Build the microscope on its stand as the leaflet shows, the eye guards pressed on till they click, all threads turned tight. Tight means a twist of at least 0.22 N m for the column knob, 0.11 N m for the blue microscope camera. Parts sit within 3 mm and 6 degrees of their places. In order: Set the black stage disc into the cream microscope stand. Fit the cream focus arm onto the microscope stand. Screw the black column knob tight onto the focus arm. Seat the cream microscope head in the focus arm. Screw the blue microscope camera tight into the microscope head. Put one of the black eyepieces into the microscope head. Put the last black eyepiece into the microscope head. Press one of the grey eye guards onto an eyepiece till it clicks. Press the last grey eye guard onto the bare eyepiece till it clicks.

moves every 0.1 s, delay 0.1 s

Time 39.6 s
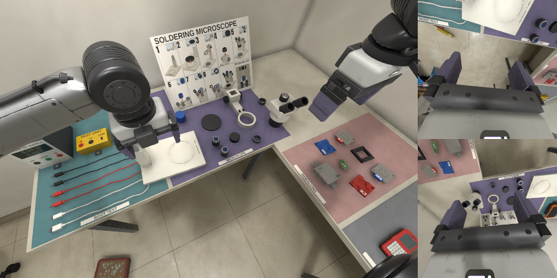C558 R563563310500600500409500458094e637541284 L466583300500600500591500542094e399547254

hold
B503500494
B511500480
B522500462
B530501448
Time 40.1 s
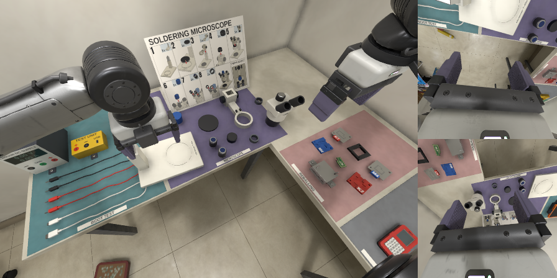C558 R565563310500600500408500460094e637541285 L467583301500600500591500541094e399547254

B533502442
B532503444
B526504454
B516503471
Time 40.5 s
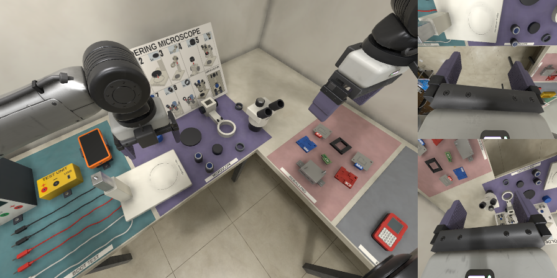C558 R561562311500600500408500460094e633541284 L464583303500600500592500540094e396547255

hold
hold
hold
hold
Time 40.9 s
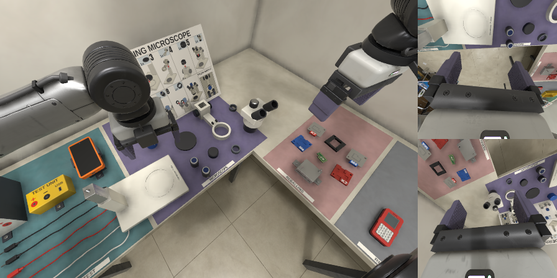C559 R565562308500600500409500459094e638541282 L467583298500600500591500542094e400547253

hold
hold
hold
R496503501 L495500497500499500500
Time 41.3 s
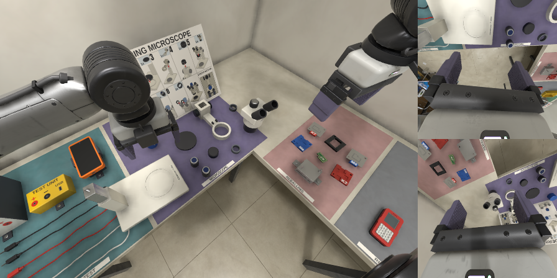C559 R565562308500600500409500459094e638541282 L467583299500600500591500541094e400547253

R490508503500501500500 L488500495500498500500
R481515506500502500500e490497512 L477500491500496500500
R473521508500503500500 L468500486500495500500
R466526510500503500500 L460500483500494500500
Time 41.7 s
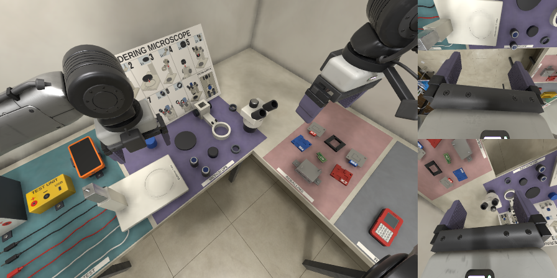C559 R559567311500600500408500461094e635540285 L460583296500600500589500545094e396547249

R462529512500503500500 L455500481500493500500
R461531513500503500500 L453500480500492500500
R461531512500504501500 L452500480499492500500
R461530512500504501500e463488523 L452500480499492500500e475503459
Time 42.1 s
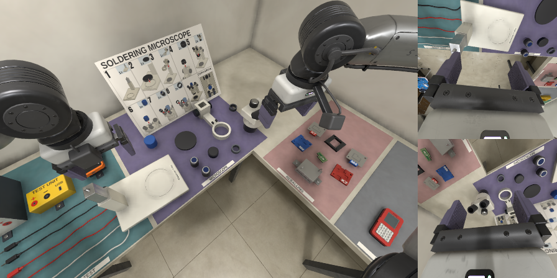C559 R542580316501600500406500465094e623534295 L440583287501600500584499555094e382550235

R461530513501503500500 L453500479500492500500e477502457
R460530513501503500500 L453500480500492501500
R460531513500504501500 L453500480500492501500
R461530513500504501500 L454500480500492500500
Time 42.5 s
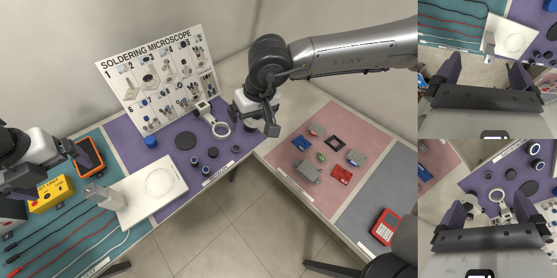C559 R523595322500600500404500471094e601531308 L417583277500600500575500566094e370553212

R461530513500504500500 L453500480500492500500
R461530513500504500500e455507517 L453500480500493500500
R461530513501504501500e455509515 L453500480500493500500
R461530513501504501500e455512513 L453500480499492500500
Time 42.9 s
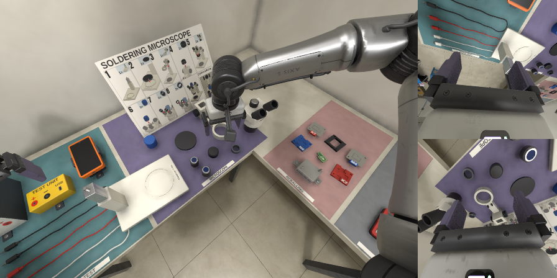C559 R508607327500600499403500476094e586533314 L399583270501600501568499573094e366556199

R461531513500503500500 L453500480499492501500
R460531513500503500500 L453500480500492501500
R461530513501504500500 L454500481500492500500
R463530512501504500500 L458500482500493500500
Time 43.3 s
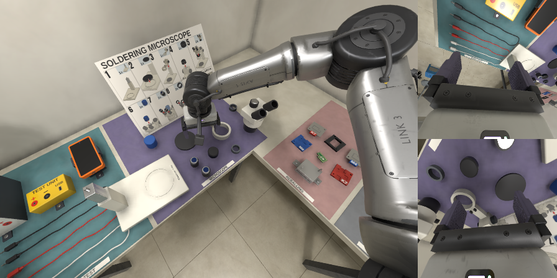C559 R490620332500600499402500481094e567540320 L378583261501600500559500581094e364559185

R466528512501503501500 L464500485500494501500e500502482
R473525510501502501500 L475500489500496501500e501498487
R481521507500502500500 L485500494500498500500e501498492
R491514504 L494500497500499500500e500502497
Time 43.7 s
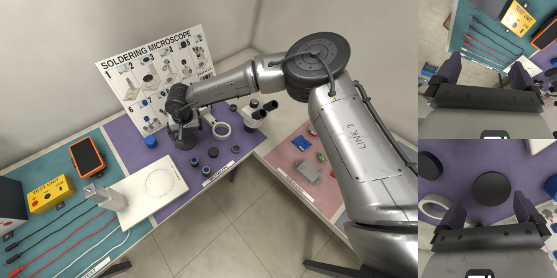C559 R477633336500600500401500485094e551550321 L364583255500600500552500585094e364560177

R497507503
hold
hold
L500500500
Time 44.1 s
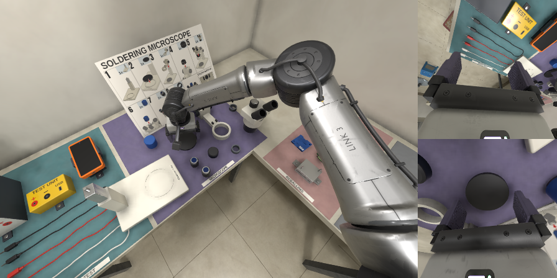C559 R475636337500600499401500486094e547554321 L363583255500600500552500585094e364560176

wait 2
R500502500
R500505500
R500509499501500500500
R500512499
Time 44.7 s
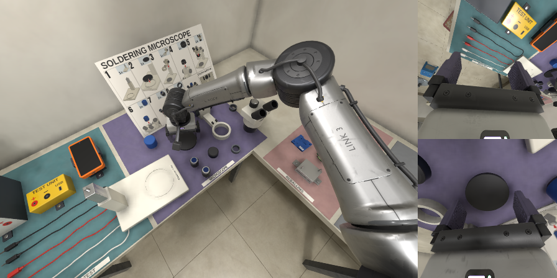C559 R475637337500600500401500486094e547555321 L363583255500600500552500585094e364560176

R500512499
R501511500
R501507501
R500504500
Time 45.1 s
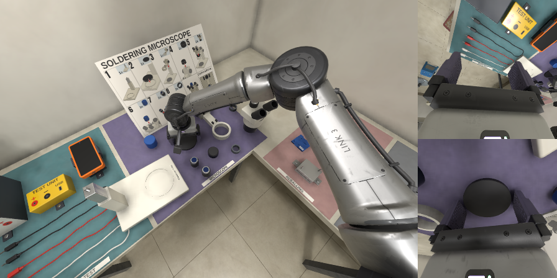C559 R476642337500600500401500486094e546558322 L363583255500600500552500585094e364560176

hold
hold
R500500500500500501460
R500500500500500501460
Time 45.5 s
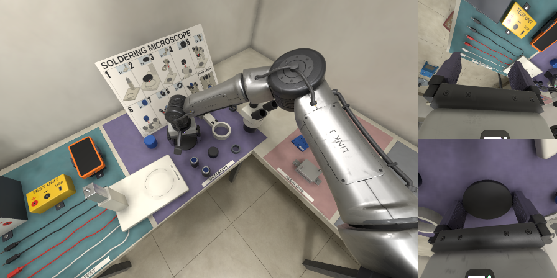C559 R476643337500600500401500486094e546558322 L363583255500600500552500585094e364560176

R500500500500500500460
R500500500
R500500500500500500460
R500500500500500500490
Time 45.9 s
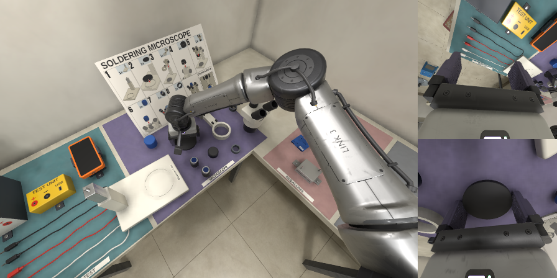C559 R475643337500600500401500486088e546558322 L363583255500600500552500585094e364560176

R500500500500500500490
R500500500500500500490
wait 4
R500496500
R500492499
R498485495
R495479488500501500500e497483497
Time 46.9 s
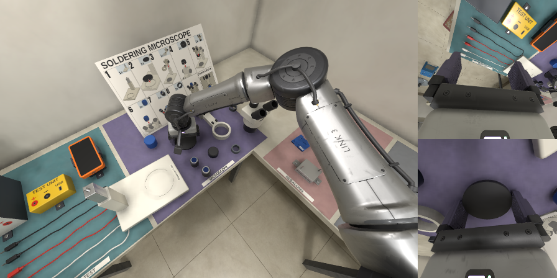C559 R476641337500600500401500486088e547557322 L363583255500600500552500585094e364560176

R490475478500502500500
R485475469500502500500
R483477462500502499500
R482480459499502500500
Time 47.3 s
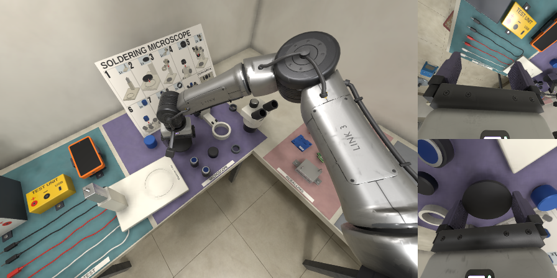C559 R470630326500600501401500489088e543546319 L363583255500600500552500585094e364560176

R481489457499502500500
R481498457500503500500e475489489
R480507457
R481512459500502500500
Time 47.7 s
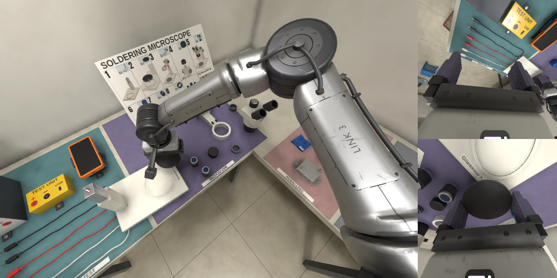C559 R463626309500600501400500492088e536542316 L363583255500600500552500585094e364560176

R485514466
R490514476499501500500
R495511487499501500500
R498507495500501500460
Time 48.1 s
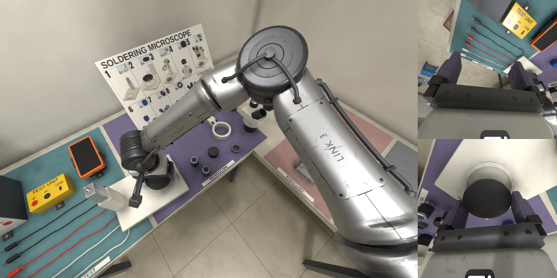C559 R456632294500600500400500494078e524545312 L363583255500600500552500585094e364560177

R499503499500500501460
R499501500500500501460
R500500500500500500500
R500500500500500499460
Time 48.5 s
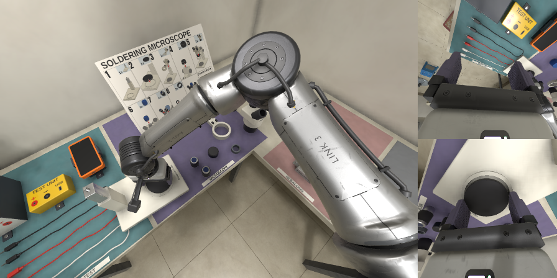C559 R456633293499600500400499495075e524545312 L363583255500600500552500585094e364560176

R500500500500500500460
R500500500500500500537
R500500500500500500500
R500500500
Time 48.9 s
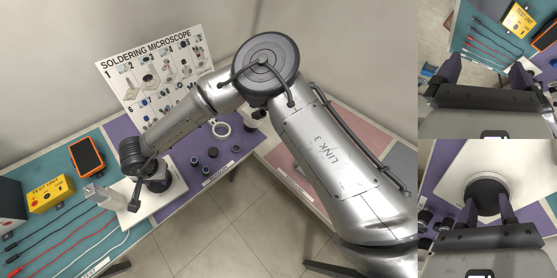C559 R456633293500600500400500495039e524545312 L363583255500600500552500585094e364560176

hold
hold
hold
hold
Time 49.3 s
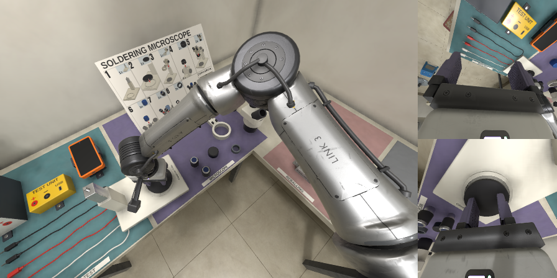C559 R456634293500600500400500495047e524545312 L363583255500600500552500585094e364560176

hold
hold
hold
hold
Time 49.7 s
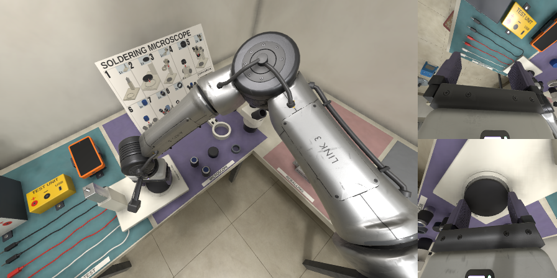C559 R456634293500600500400500495078e524545312 L363583255500600500552500585094e364560176

hold
hold
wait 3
R500499500501502500500
R500498499502504500500
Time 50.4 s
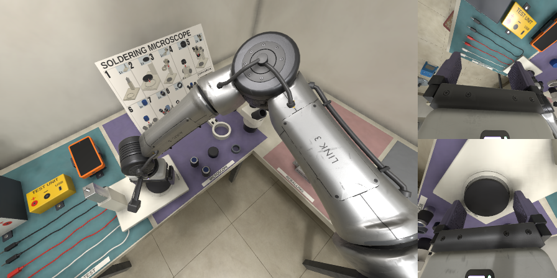C559 R456634293500600500400500495094e524545312 L363583255500600500552500585094e364560176

R499495499503508500500
R499493499504511499500
R500492498505514499500
R500491497506516499500
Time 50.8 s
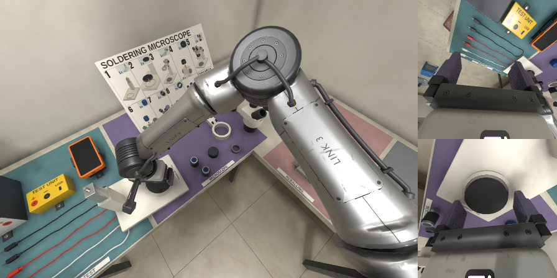C559 R456632293501600505400500506094e522542310 L363583255500600500552500585094e364560176

R499492498506516499500
R499494498505515499500
R500498499504512499500
R501502500503508499500
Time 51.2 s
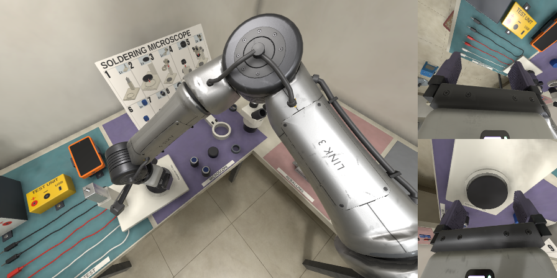C559 R455628292505599513405500532094e518537305 L363583255500600500552500585094e364560176

R501505501502504500500
R500505501
R500503500
hold
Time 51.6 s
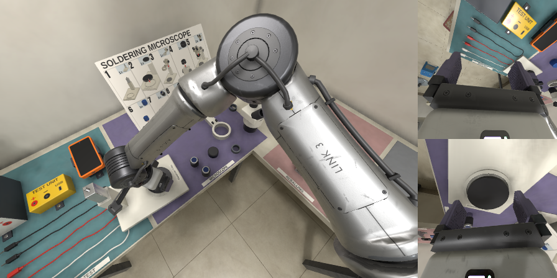C559 R456630292506599515407500537094e517537305 L363583255500600500552500585094e364560176

hold
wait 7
R500503501
R500505501
R500509501501501500500e496502498
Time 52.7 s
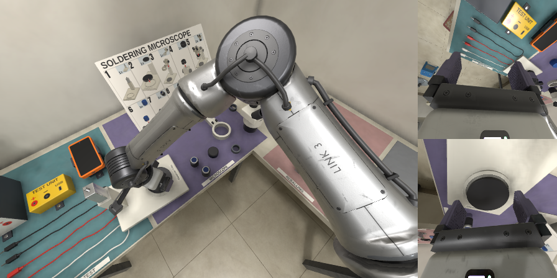C559 R456631292506599515407500537094e517537305 L363583255500600500552500585094e364560176

R501512502e495504498
R501513502
R501511502
R500507501
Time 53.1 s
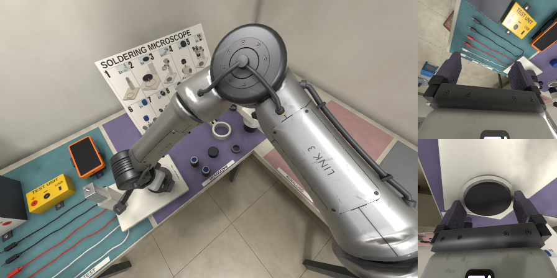C559 R456636293506599516407499538094e515540305 L363583255500600500552500585094e364560176

R500503501
hold
R500501500
R500501500500500500460
R500501500500500500460
R500501500500500500460
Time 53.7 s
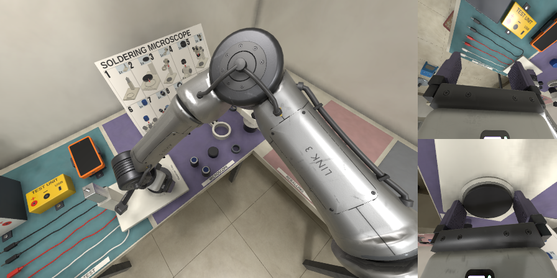C559 R456637293506599516407499538094e515541305 L363583255500600500552500585094e364560176

R500502500500500500460
R499502501501500501490
R498502501501500501490
R499502501501500500490
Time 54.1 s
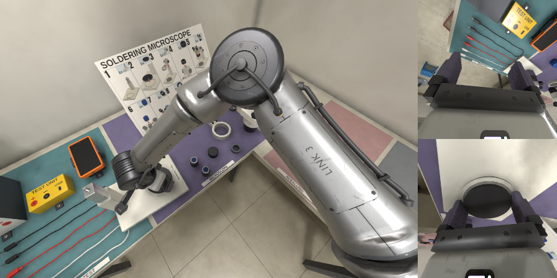C559 R456636293506599516407500538087e515540305 L363583255500600500552500585094e364560176

hold
hold
R500502500500500501500
hold
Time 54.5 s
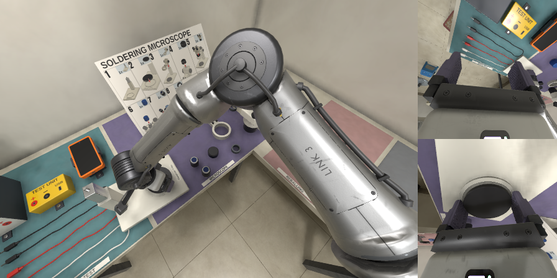C559 R456636293506599516407500538087e515541305 L363583255500600500552500585094e364560176

hold
hold
R500498500
R499494499
R499489499499498501500
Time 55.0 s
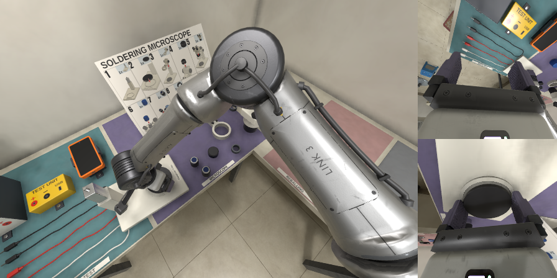C559 R456636293506599516407499538087e515540305 L363583255500600500552500585094e364560176

R499487499496495501500
R500489501493493501500
R501494501491491502500
R501499501492491502500
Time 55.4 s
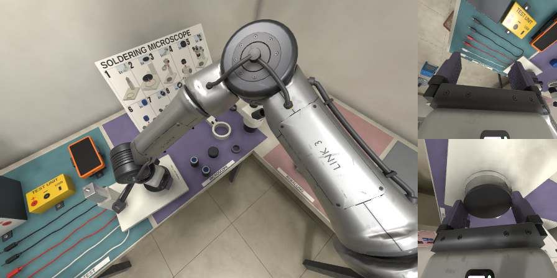C559 R456631293502600507404500528087e521540308 L363583255500600500552500585094e364560176

R501504501493493502500
R500506501496496501500
R500505501
R499503500
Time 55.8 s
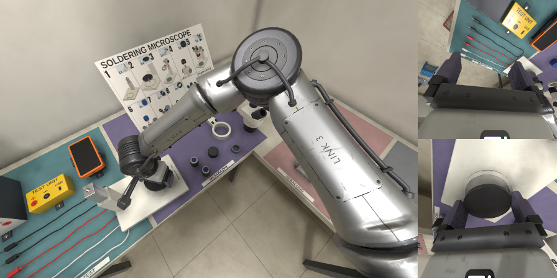C559 R456633293500600501402500521087e523544311 L363583255500600500552500585094e364560176

R499501500500500500500
hold
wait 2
R500499500
R500498500
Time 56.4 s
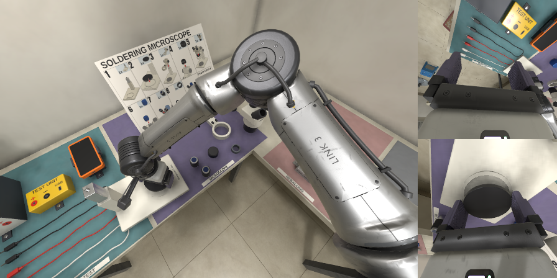C559 R456633293500600501402500521087e523544311 L363583255500600500552500585094e364560176

R500498499502500500500
R500499498505500500500
R500500497506500500500
R500501497506500500500
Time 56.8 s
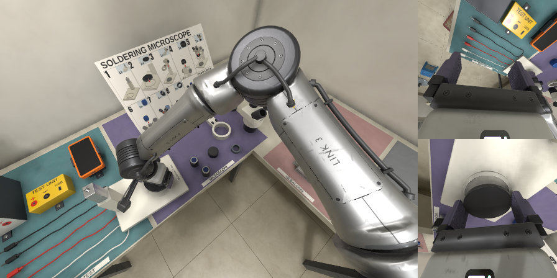C559 R456633293500600505402499521087e522543310 L363583255500600500552500585094e364560176

R499501498505500500500
R499501499503500500500
hold
hold
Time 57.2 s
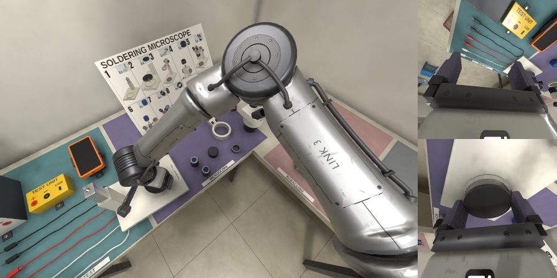C559 R456633292500599511402498521087e519540308 L363583255500600500552500585094e364560176

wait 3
R501501500e498497498
R501503500
R500505500501500500500
R500506500
